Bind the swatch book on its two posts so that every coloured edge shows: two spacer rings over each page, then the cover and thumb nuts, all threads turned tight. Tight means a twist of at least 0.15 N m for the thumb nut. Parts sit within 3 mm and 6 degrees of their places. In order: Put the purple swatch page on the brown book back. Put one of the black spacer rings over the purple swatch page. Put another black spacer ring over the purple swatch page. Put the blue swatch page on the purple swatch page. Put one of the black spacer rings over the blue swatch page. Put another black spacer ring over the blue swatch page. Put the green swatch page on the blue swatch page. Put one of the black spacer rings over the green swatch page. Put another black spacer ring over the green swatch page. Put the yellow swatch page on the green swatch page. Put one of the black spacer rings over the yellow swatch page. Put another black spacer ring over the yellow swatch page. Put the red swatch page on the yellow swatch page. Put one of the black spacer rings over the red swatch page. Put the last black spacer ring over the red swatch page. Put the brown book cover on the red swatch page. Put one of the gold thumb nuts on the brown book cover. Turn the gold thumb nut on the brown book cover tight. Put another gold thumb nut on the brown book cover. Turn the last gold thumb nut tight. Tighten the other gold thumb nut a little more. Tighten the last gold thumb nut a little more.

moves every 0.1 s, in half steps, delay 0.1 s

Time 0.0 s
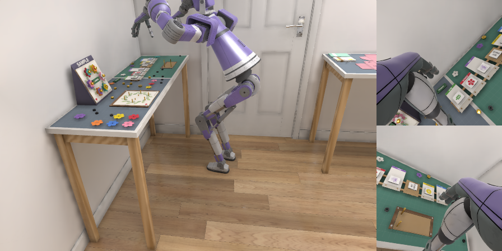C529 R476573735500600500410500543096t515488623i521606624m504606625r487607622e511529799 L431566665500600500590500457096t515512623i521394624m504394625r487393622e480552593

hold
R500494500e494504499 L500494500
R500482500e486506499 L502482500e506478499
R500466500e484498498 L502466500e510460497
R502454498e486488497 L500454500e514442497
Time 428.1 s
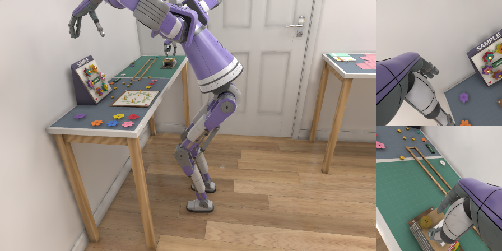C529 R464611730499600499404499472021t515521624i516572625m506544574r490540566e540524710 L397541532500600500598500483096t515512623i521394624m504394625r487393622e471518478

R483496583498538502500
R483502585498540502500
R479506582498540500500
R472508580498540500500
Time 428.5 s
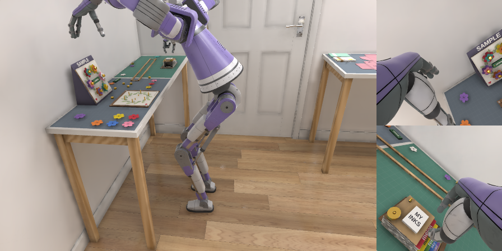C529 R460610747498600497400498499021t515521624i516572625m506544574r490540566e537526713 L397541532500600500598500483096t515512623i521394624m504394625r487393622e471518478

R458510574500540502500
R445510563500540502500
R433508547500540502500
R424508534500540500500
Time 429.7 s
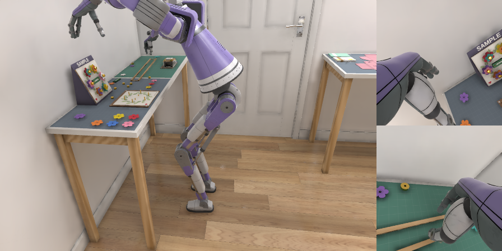C529 R419614766494600495431499573021t515521624i516572625m506544574r490540566e507549723 L397541532500600500598500483096t515512623i521394624m504394625r487393622e471518478

R406504490500540502500
R409510489500538500500
R411520489500538500500
R419532490502538502500
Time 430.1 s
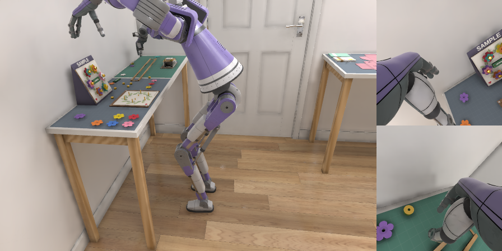C529 R399617765491599496459500591021t515521624i516572625m506544574r490540566e487572717 L397541532500600500598500483096t515512623i521394624m504394625r487393622e471518478

R439540492502528502500
R462544494502518500500
R482530498
hold
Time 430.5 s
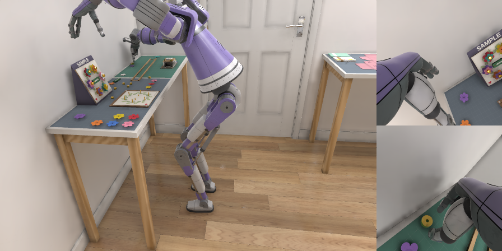C529 R388624763490599497476501597021t515521624i516572625m506544574r490540566e468577709 L397541532500600500598500483096t515512623i521394624m504394625r487393622e471518478

R498500500
hold
R500502500
R492510501
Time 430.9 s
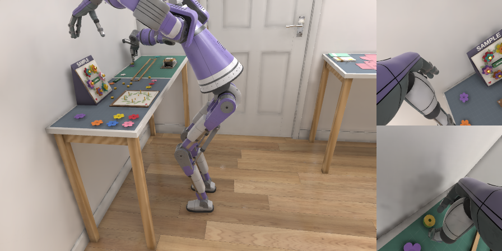C529 R387626763490599498477500597021t515521624i516572625m506544574r490540566e467577708 L397541532500600500598500483096t515512623i521394624m504394625r487393622e471518478

R486520503
R488526503
R494528499
R500518500
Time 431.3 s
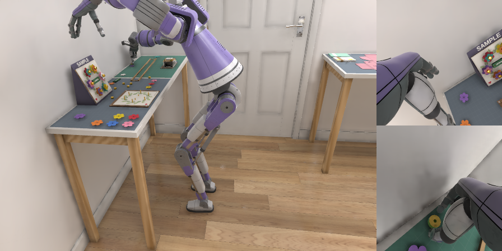C529 R385630764490599498477500597021t515521624i516572625m506544574r490540566e464578706 L397541532500600500598500483096t515512623i521394624m504394625r487393622e471518478

hold
R500502500
Ri499500500
Rt499502500i499498500
Rt500505500i500495500
Ri500495500
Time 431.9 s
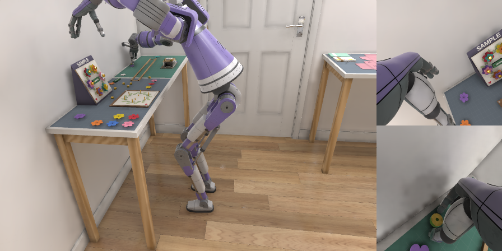C529 R385632763490599498477500597021t515522624i515572625m506544574r490540566e463578705 L397541532500600500598500483096t515512623i521394624m504394625r487393622e471518478

Rt500505500i500494500
Rt500504500i500494500
Rt500504500i500494500
Rt500504500i501493500
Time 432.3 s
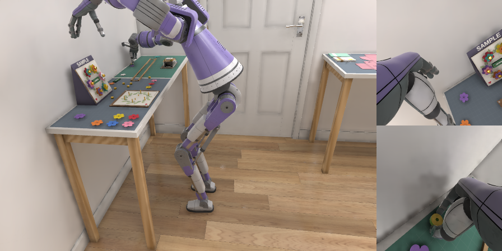C529 R385632763490599498477499597012t515528624i515566626m506544574r490540566e463578705 L397541532500600500598500483096t515512623i521394624m504394625r487393622e471518478

Rt500504500i501493500
Rt500502499i501495498
Rt500506498i501491497m500500498r500500499
Rt501511497i502488496m500500497r500500497
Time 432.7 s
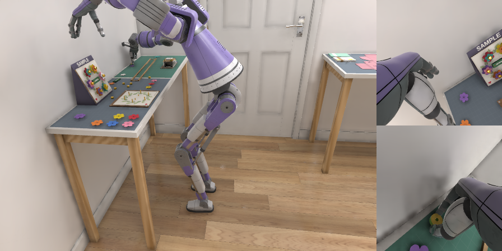C529 R385632764490599498477499597010t515528625i516563626m506544574r490540566e463578705 L397541532500600500598500483096t515512623i521394624m504394625r487393622e471518478

Rt501512497m500500497
Rt501512497m500500497r500500497
R500502500m500500497r500500497
Rm500500497
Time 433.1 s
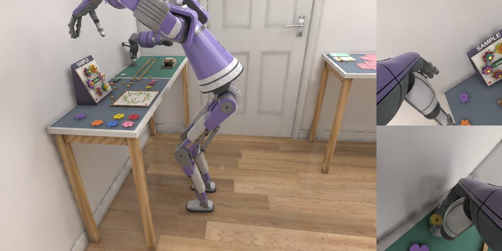C529 R385632763490599498477500597009t515529624i516562626m506544571r490540562e463578705 L397541532500600500598500483096t515512623i521394624m504394625r487393622e471518478

Rm500500497r500500497
hold
Rt502512497m500500497r500501497
hold
Ri501489497m500500497r500501498
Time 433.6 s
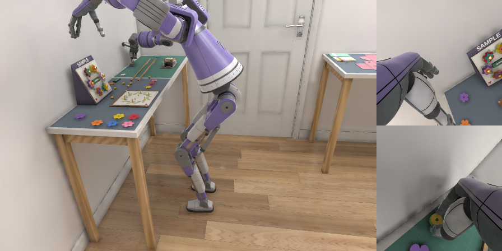C529 R385632763490599498477500597009t515529624i516562626m507544567r490541559e463578705 L397541532500600500598500483096t515512623i521394624m504394625r487393622e471518478

R500500500
R500496500
R500492502m500501498r500501499
R500486502
